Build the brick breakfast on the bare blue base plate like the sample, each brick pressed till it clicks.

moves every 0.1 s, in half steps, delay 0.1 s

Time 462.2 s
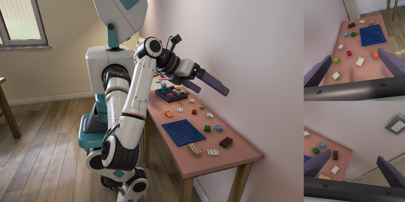C526 R556558389581556515538469413128e482578336 L536581514539556427409512460128e462595588

hold
B499500497
B497500489
B495500478
B492500467
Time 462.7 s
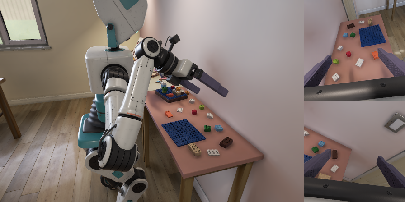C526 R554558387582556513536469412128e480578335 L537581512537556426408512462128e463595588

R500500497 L501500498 B489500456
B486501447
R497500498 B485501439
B483501433
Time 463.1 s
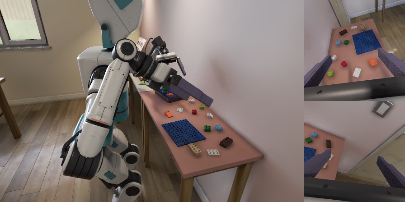C526 R533558368583556500521469407128e451578330 L538581494525556421403512478128e478595581

L500500497 B482501428
B481501424
B481502422
R500500500 B480502421
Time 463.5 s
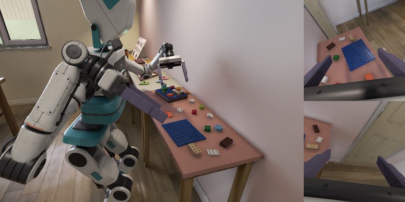C526 R505558350581556484502469405128e422579329 L534581473508556418401512498128e492595572

B480502423
B481501426
B483501430
L502500501 B485501435
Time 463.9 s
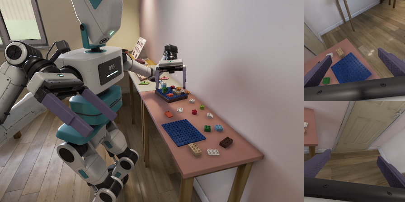C526 R465558336574556463478469408128e374579339 L524581448487556418403512523128e510595552

B486501442
B488500451
B490500461
R503500500 L502500501 B493500472
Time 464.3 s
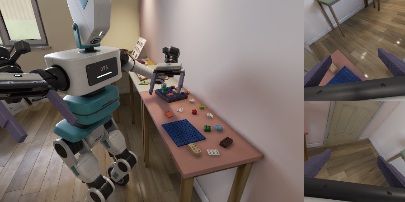C526 R442558333568556453465469412128e354579347 L516581435476556421408512537128e516595541

B495500482
hold
R503500500 L502500501
hold
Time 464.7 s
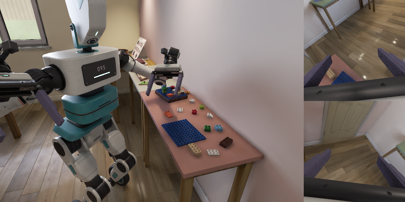C526 R435557333566556450461469413128e345578352 L514580432472556422409512541128e518595537

hold
hold
L509508491503496500460
L521520481506490499460
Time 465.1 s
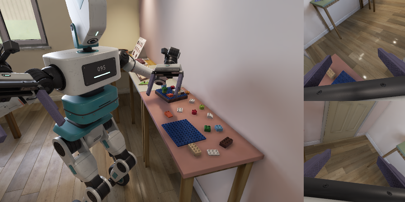C526 R435557333566556450461469413128e346578352 L515581431473557422409512540128e518595536

L535532468511482498460
L546542459516476499500
L554548452517472500500
L556552449517472500460
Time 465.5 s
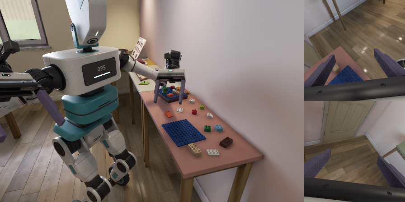C526 R435557333566556450461469413128e346578352 L522588424484564425404509528096e520594532

L557554447517470500460
L557554447519470501478
L559554449518470503500
L558556450518468503500
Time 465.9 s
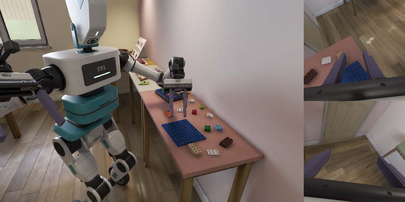C526 R435557333566556450461469413128e346578352 L536602411500575433400505505046e524593518

L554558452517468504500
L551560453517470504500e496502433
L547564458515470506500
L540564465515472506500
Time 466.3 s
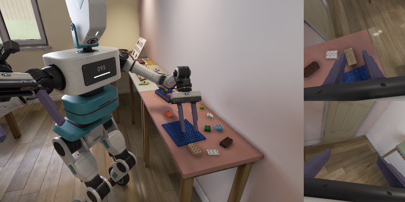C526 R435557333566556450461469413128e346578352 L547615401511583445401501483046e523592504

L527556475511476505500
L515544486508482503500
L506532495504490501500
L501518498
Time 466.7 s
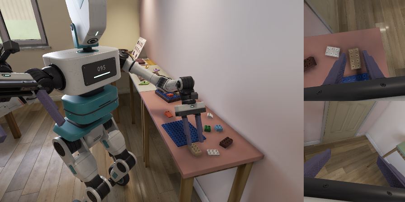C526 R435557333566556450461469413128e346578352 L551625398515587452404500470046e522593497

L500508500
hold
hold
L502514501
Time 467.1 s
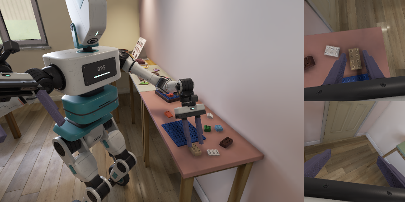C526 R435557333566556450461469413128e346578352 L551626398515587452405501470046e522593497

L502528501499498502500
L500530503
L499522502500500500500
L500514500
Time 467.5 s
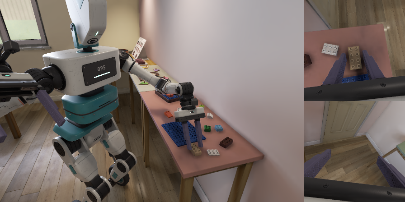C526 R435557333566556450461469413128e346578352 L551631398515586452405500470046e520596499

L501510498
hold
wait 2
L498500499500500500472
hold
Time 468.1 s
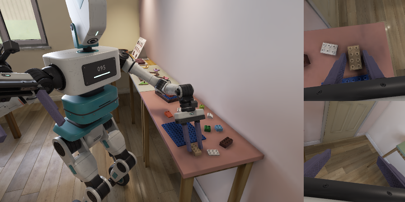C526 R435557333566556450461469413128e346578352 L552632398515586452405500470046e520596499

hold
hold
hold
hold
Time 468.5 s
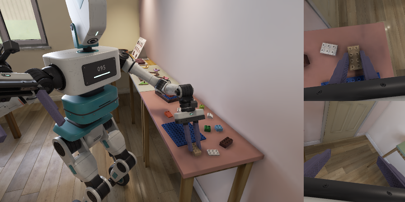C526 R435557333566556450461469413128e346578352 L551633398515587452405500470030e520596499

L500490503
L500476503
L494464518
L485462546500498500500
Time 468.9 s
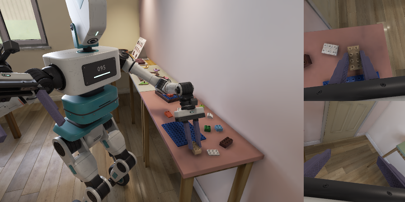C526 R435558333566556450461469413128e346578352 L551628399515586452405500470030e521595500

L476468571
L470480587502498501500e498514575
L467490594502496501500
L466498596
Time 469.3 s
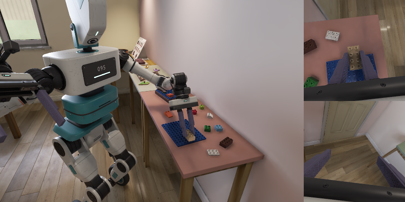C526 R435558333566556450461469413128e346578352 L546623414517586452405501468030e522596511

L469502596500498503500
L469506596500496503500
L471508585
L476510569502498501500
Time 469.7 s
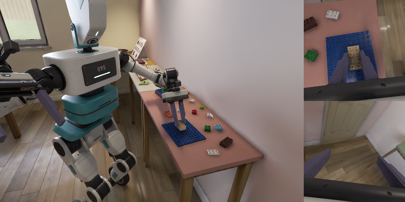C526 R435557333566556450461469413128e346578352 L539623435518586452406500465030e518598531

L483514547
L490518527
L496518512
L500514503
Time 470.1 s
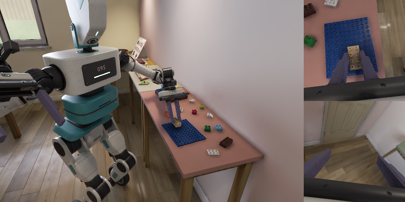C526 R435557333566556450461469413128e346578352 L536627444517586453406500465030e514596544

L500510500
hold
hold
hold
L501504498
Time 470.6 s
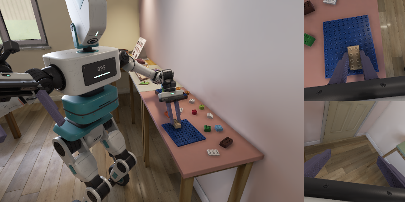C526 R435557333566556450461469413128e346578352 L536628444517587453406500465030e513597545

L501510498
L500512500
L500512500
L499514502
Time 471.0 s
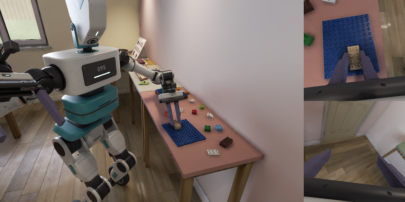C526 R435557333566556450461469413128e346578352 L536630444517586453406500465030e513597545

L497520500
L497530500503500500500
L497540500
L497542500505500503500
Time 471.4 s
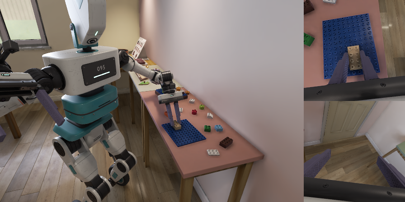C526 R434557333566556450461469413128e346578352 L536631444519586452406501465030e512597546

hold
L497530500504500505500
L499518502
L499510502
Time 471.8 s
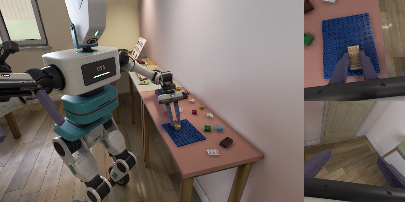C526 R435558333566556450461469413128e346578352 L536631444519586452406501465030e512597546

L500504500
L500502500502500501500
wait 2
L500502500502500501540
L500502500502500501540
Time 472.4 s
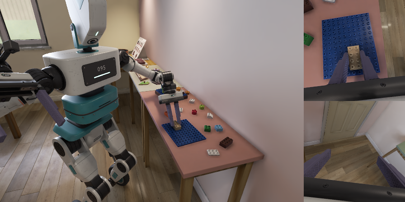C526 R435557333566556450461469413128e346578352 L536631444518586453406500465030e512597545

L499502502502500501540
L500502500500500500540
L500500500500500500520
hold
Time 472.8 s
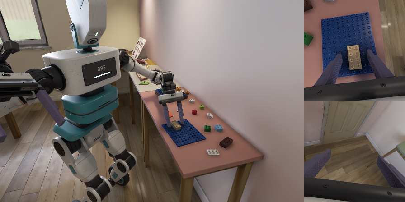C526 R435557333566556450461469413128e346578352 L536631444518586453406500465070e512597545

hold
hold
L501496498
L501484498
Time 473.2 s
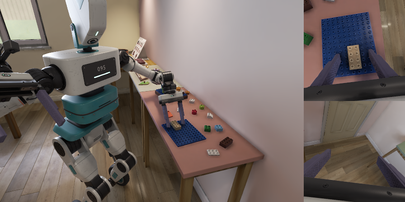C526 R435557333566556450461469413128e346578352 L536631444517587453406500465078e513597545

L504468498
L518456488498498499500
L540452475498494499500
L564464462497490498500
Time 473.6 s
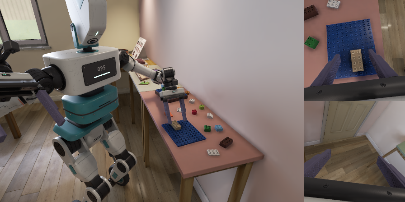C526 R435557333566556450461469413128e346578352 L539624442519586453407500463078e515596543

L581480452494488498500
L589490448494486498500
L590494446495486497500
L590498446493486495500e514500436
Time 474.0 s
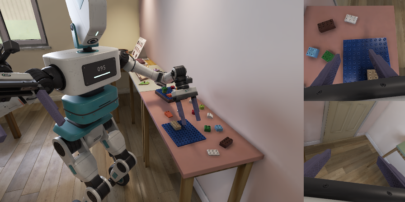C526 R435557333566556450461469413128e346578352 L556619431523584452411499455078e520595530

L589500448493486495500e511500437
L589502448493486495500
L590504446495486494500
L589508448495486494500
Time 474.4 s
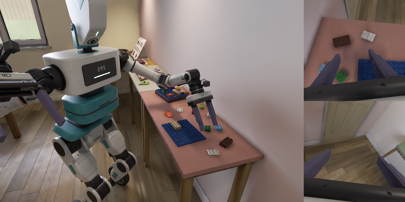C526 R435557333566556450461469413128e346578352 L578620418531582451416499445078e524593512

L583512453495488494500
L566518463496490495500
L545524475496492495500
L524522487
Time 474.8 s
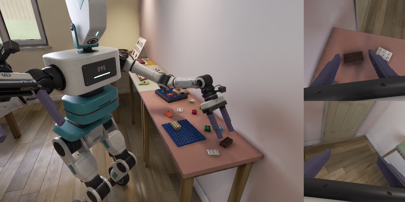C526 R435557333566556450461469413128e346578352 L592623410537580452420500439078e525589501

L508516496498498499500
L502508501
L500504500
hold
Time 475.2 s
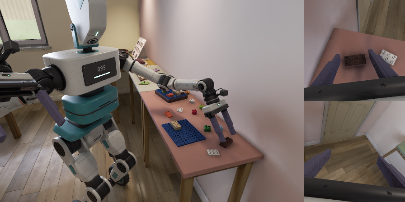C526 R435557333566556450461469413128e346578352 L593625409537579451421500439078e524590501

hold
L500514500
L500526500
L500530500
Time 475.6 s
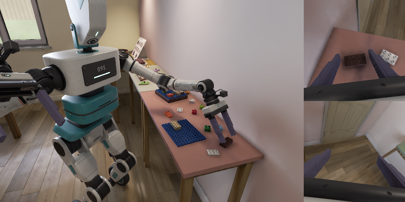C526 R435557333566556450461469413128e346578352 L593628409537579452421500439078e524591501

L500522500
L499516502
L502510501
L502504501
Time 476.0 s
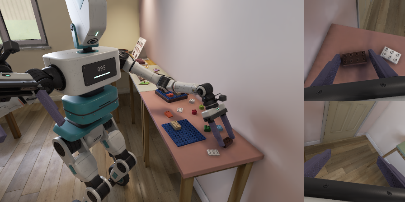C526 R435557333566556450461469413128e346578352 L593632409537579451421500439078e523592501

hold
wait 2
L500500500500498500472
hold
hold
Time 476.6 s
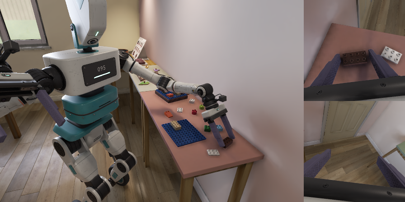C526 R435557333566556450461469413128e346578352 L593632410538579452421500438078e523592501

hold
hold
hold
L500492500
L496476502500498500500
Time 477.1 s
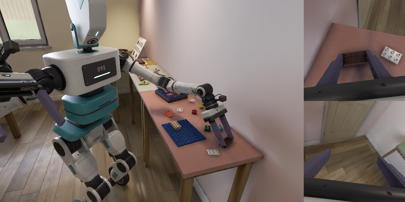C526 R435557333566556450461469413128e346578352 L593632409538579452421500438062e523592501

L483464510500488500500
L462464519500476500500
L443474528500468500500e488526521
L435480532500462500500
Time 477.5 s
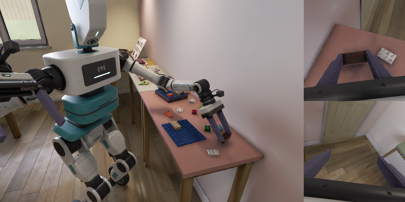C526 R435557333566556450461469413128e346578352 L587625412544579456430500429062e522595505

L433486536500460500500e490518515
L430490536502462501500e501500516
L430494536500462503500e509488511
L430494536500460503500e510484503
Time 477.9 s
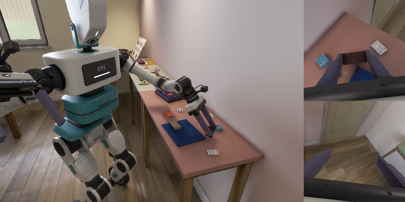C526 R435558333566556450461469413128e346578352 L572622420555578470452500412062e522596509

L427496536502460501500e512480494
L427496536502462501500e512476487
L430498536500462503500e511476478
L430500536500460503500e508478471
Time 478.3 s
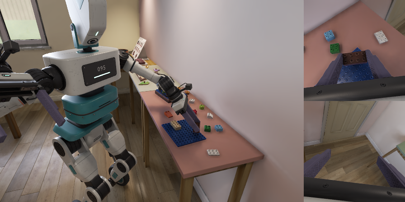C526 R435557333566556450461469413128e346578352 L557620428561578487480499402062e524592507

L428500532502462501500e520448468
L429500530502464501500e537400470
L434504534502464504500e534380466
L436508538502462504500e521392461
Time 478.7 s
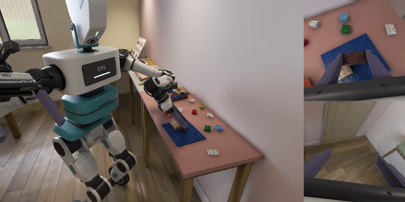C526 R435557333566556450461469413128e346578352 L543620434563578501504499400062e528581502

L440510536502464504500e507418459
L453514528502470501500e500452466
L466518517502478501500e495476469
L481520509502486501500e495490479
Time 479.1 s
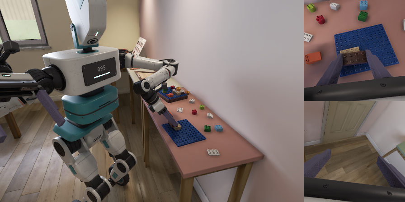C526 R435557333566556450461469413128e346578352 L530623442559579518530499405062e530563492

L492520504500492503500e499492492
L496516502499496502500e499490494
L498510499e500494497
Le500494497
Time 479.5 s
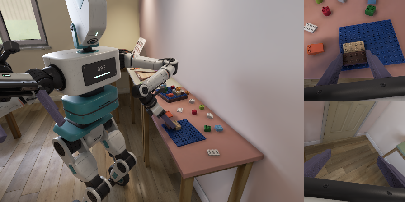C526 R435557333566556450461469413128e346578352 L528627442558579521536500407062e529561490

hold
hold
L500500500
L502502501
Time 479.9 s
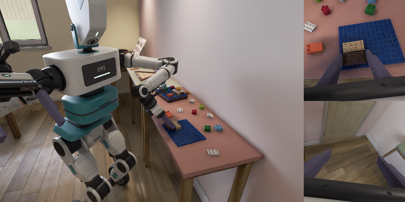C526 R435557333566556450461469413128e346578351 L528627442557579521535500406062e529561490

L508504503
L509504504e500490503
L506506502e500482497
L503506500e499480494
